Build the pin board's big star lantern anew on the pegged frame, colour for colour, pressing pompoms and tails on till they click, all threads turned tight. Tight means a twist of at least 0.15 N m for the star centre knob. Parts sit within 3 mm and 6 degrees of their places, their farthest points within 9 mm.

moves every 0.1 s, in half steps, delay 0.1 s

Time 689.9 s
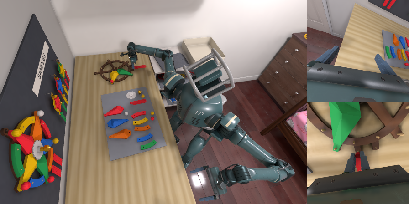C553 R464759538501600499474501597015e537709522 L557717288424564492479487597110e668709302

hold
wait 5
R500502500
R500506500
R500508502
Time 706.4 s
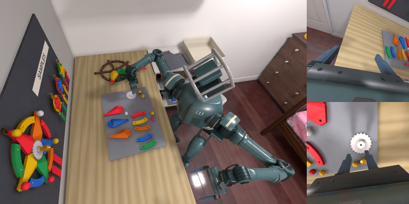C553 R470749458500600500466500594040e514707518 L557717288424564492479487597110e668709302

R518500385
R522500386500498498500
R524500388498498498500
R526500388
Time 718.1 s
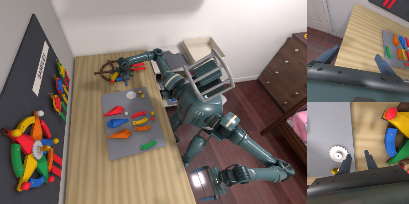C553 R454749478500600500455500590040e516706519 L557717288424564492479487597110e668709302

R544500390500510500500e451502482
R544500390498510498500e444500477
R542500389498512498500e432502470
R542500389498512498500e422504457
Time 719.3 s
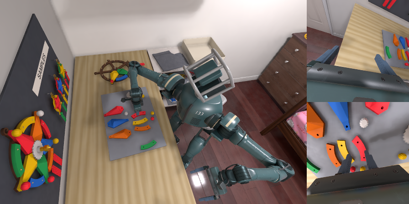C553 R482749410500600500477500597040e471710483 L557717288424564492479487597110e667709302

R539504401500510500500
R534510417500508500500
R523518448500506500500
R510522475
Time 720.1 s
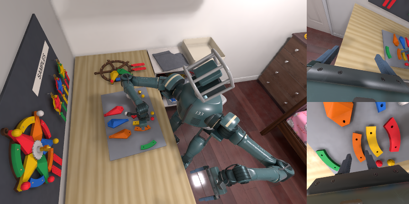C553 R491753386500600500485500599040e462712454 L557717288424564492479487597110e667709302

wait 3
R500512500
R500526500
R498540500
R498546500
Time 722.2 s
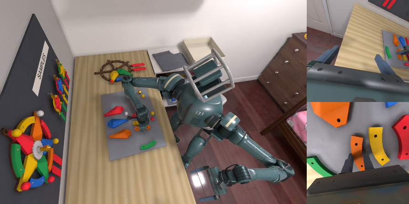C553 R491764386500600499485501599028e462717456 L557717288424564492479487597110e667709302

R500460500
R500434502
R494430526500492500500
R486446561500480498500
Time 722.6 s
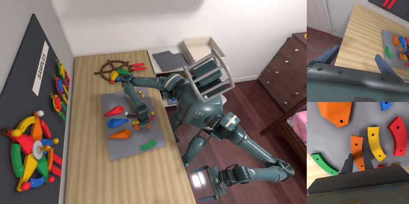C553 R491757387500600499485501599028e462714456 L557717288424564492479487597110e667709302

R480470593500472498500
R476488606500468500500
R476498612500466500500
R478500614500466500500
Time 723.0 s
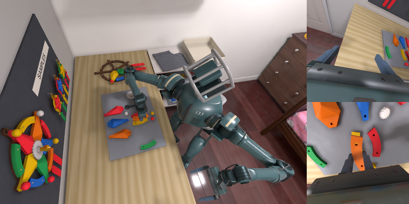C553 R487750403500600499468501595028e467711474 L557717288424564492479487597110e667709302

R476500614500466500500
R476500612500464500500
R474500612500464500500
R474500614500464500500e620488591
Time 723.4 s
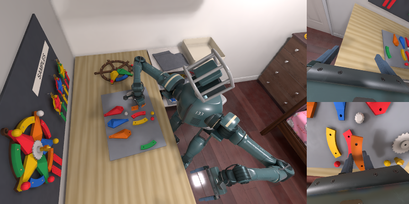C553 R482750427500600499446501584028e485708501 L557717288424564492479487597110e667709302

R476500614500466502500e622496573
R476500614500466502500
R476500614500464500500
R476502614500464500500
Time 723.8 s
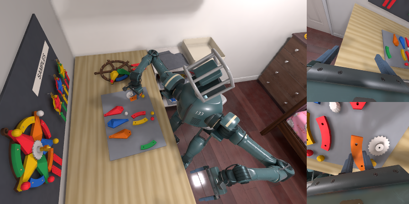C553 R477750450500600499427501568028e510706517 L557717288424564492479487597110e668709302

R476502614500464502500e587506520
R476500614502464502500e571508512
R476500614502464500500e557512509
R476502614502464500500
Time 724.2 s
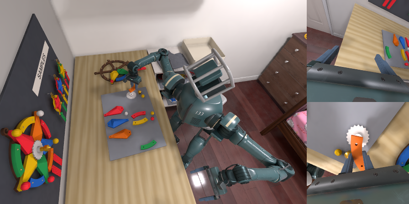C553 R472750473500600499412501548028e529707522 L557717288424564492479487597110e668709302

R476502614500464500500
R476500614500464502500
R476500614502464502500e516506501
R476502614502464502500e502506500
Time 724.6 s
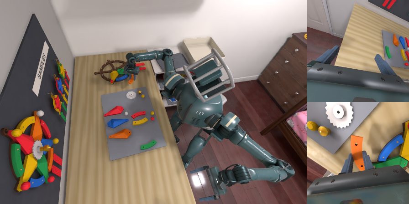C553 R467750497501600499403501525028e537707522 L557717288424564492479487597110e668709302

R476502612502464500500e492500499
R476500612502464500500e484496501
R474498612502464500500e474494500 Le498502498
R474500612502464502500e464492499
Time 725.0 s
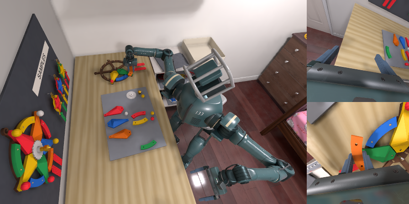C553 R462750521501600499400501500028e536708522 L557717288424564492479487597110e668709303

R477514600502468500500
R481530579502476500500
R488544549502484500500
R492540519
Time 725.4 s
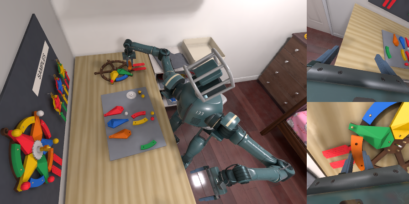C553 R458753541501600499402501479028e529707522 L557717288424564492479487597110e668708303

R496528504
hold
hold
hold
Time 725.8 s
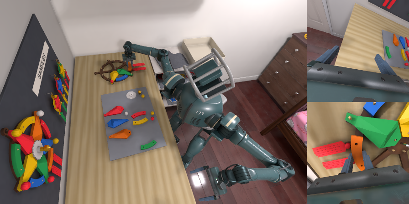C553 R456759544501600499403500475028e528709522 L557717288424564492479487597110e668709303

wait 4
R498502500500498500500
R496506502
R494508501
R496508502
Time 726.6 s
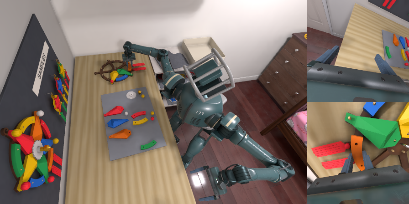C553 R456760544501600499403500474028e528709522 L557717288424564492479487597110e668709303

R498508500
R500510500
R500512500
R502514500
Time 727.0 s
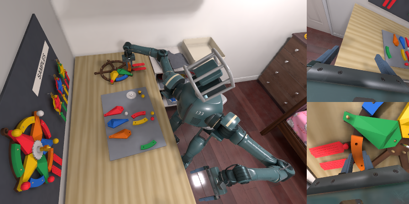C553 R455761544500600500403500474028e527709522 L557717287424564492479487597110e668708303

R502514500
R502514500
R502514500
R502514500
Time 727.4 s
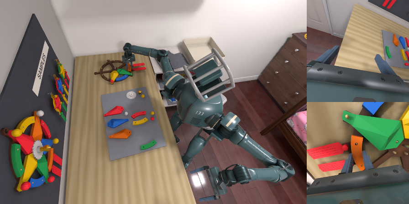C553 R455763544500600500403500474028e528710522 L557717287424564492479487597110e668708303

R500512502e502512498
R500510502
R502508502
hold
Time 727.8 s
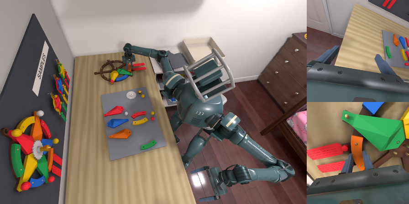C553 R455764544500600500403499474028e528711522 L557717287424564492479487597110e668709302

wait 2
R500514502
R502516500
R502518502
R502516502
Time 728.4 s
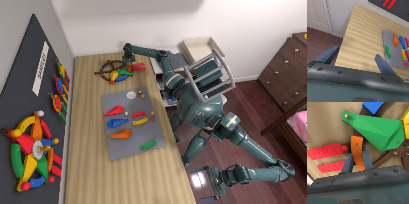C553 R455764544500600500403499474028e527711522 L557717287424564492479487597110e668709302

R502512502
R502508502
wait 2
R502504502500500498511
R500502502
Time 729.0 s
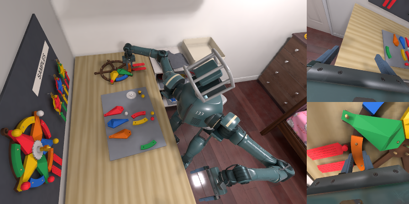C553 R455764544500600500403500474028e528711522 L557717287424564492479487597110e668709302

R500498500
R500494498
R500488498
R500480500
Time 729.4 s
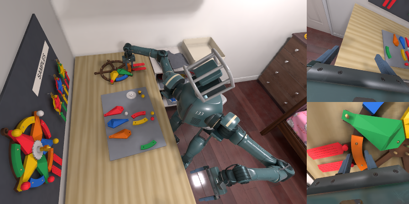C553 R456763544500600500403500474039e527710522 L557717288424564492479487597110e668709302

R498454498500498500500
R497434490500496500500
R494438457500488500500e500486500
R491458423500480500495e506498501
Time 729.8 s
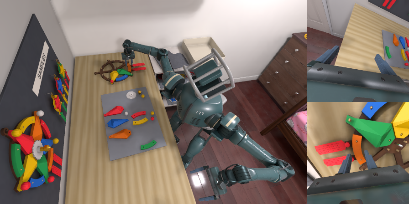C553 R455753542500600500404500472039e527707522 L557717288424564492479487597110e668709302

R487478398498474500500
R486492388498472500500
R486500384498472500500
R486502384498472500500e482508498
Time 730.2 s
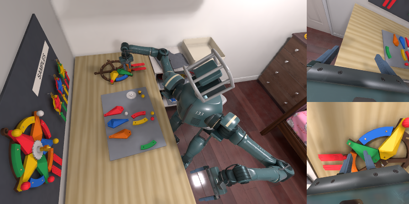C553 R453749521500600500411500455034e528707522 L557717288424564492479487597110e667709302

R486500386498470500500e472510495
R484500386498470500500
R486502386498470500500
R486500384498470500500
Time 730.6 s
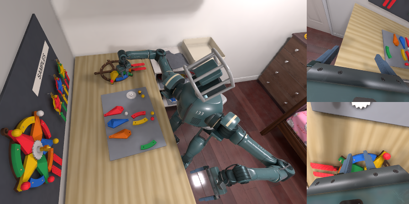C553 R451749498500600500422500437034e522707521 L557717288424564492479487597110e668708303

R486500386500472500500
R486500386500472500500e436506478
R486500386498470500500
R486500386498470500500
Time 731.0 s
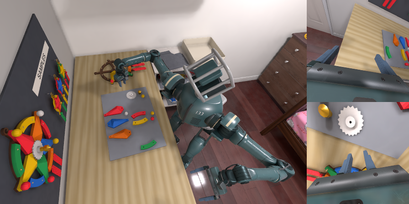C553 R448749474500600500437500422034e511707517 L557717288424564492479487597110e668709302

R486500386500470500500
R486500384500472500500
R486500386498472500500
R486502386498470500500
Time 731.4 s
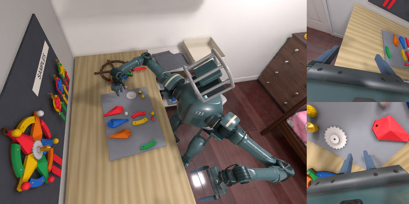C553 R445749450500600500455500411034e495708509 L557717288424564492479487597110e667709302

R486500386498470500500
R486500386500470500500
R488500386500472500500
R488502386500472500500e440500414 Le500500498
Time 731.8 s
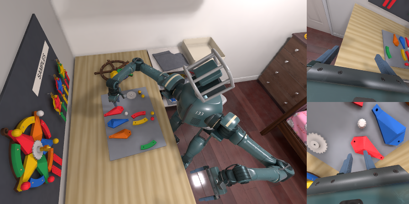C553 R443749427501600500475500403034e479709494 L557717288424564492479487597110e667709302

R486500386498470502500
R484498386498470502500
R486500388500470500500
R488502388500472500500
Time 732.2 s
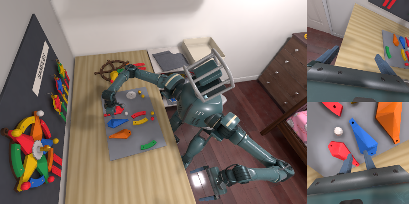C553 R440749403501600500496500400034e467709475 L557717288424564492479487597110e667709302

R488502386500472502500
R486502388498472502500
R487504398498474502500
R489510417498478502500
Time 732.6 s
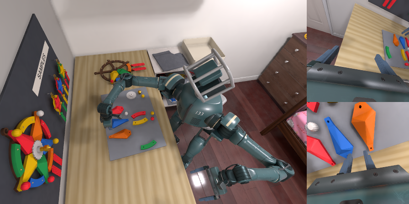C553 R438749380501600500516500401034e461709453 L557717287424564492479487597110e667709302

R493518447500486502500
R496522476500492500500
R499516492
hold
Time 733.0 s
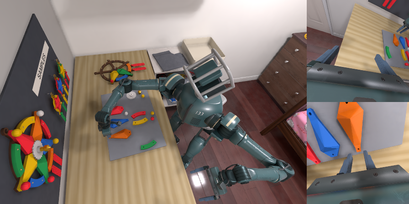C553 R437752370501600500525500403034e461710441 L557717288424564492479487597110e667709302

hold
R500500502
hold
hold
hold
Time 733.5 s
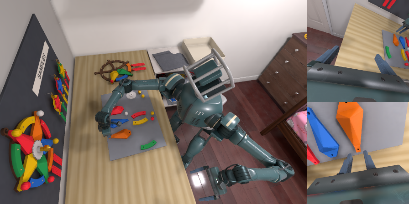C553 R437753370501600500525499403034e461710441 L557717288424564492479487597110e667709302

R498512500
R498524500
R498538500500502500500
R498542498
R500542500
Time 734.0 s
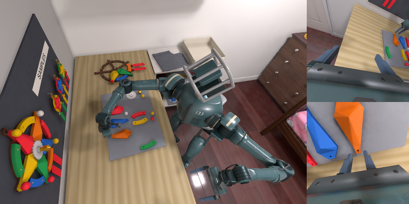C553 R437757370501600500525499403034e461712441 L557717288424564492479487597110e667709302

R500532500
R500520500
R500510500
hold
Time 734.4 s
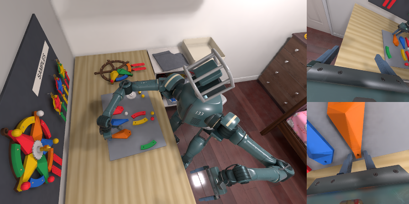C553 R436764370501600500524499403034e461715441 L557717288424564492479487597110e667709302

hold
R500504500500500500479
hold
hold
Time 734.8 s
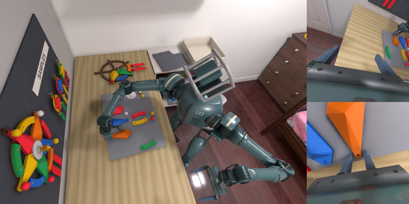C553 R436764370500600499524499403028e461715441 L557717288424564492479487597110e667709302

hold
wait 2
R500500500
R500492500
R500474498
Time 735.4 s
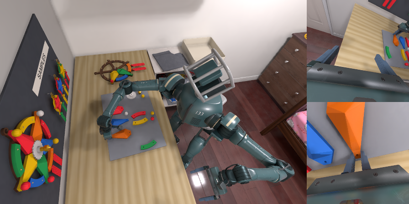C553 R436764370500600499524499403018e461715441 L557717288424564492479487597110e667709302

R500454498
R500442498
R500440500
R500448500
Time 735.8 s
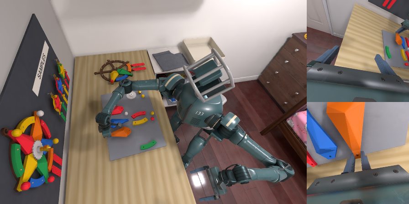C553 R436754370500600499524499403018e461712441 L557717288424564492479487597110e667709302

R500462500
R500480500
R500492500
R500498500
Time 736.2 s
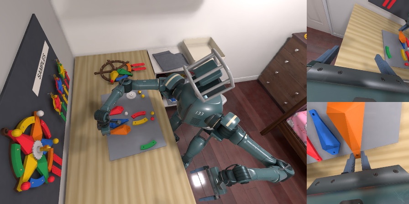C553 R437748370500600499525499403018e461709440 L557717288424564492479487597110e667709302

hold
hold
B499499500
B497494500
B493488500
